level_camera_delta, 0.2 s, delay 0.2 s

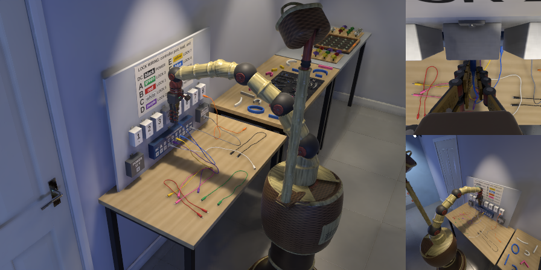R -144 1178 2012, -4 100 2, 50 0 86, 10. Base. Camera 1453, 1 54 84, 100 -1 0

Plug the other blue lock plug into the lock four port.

R483498510500500501490 B500500500
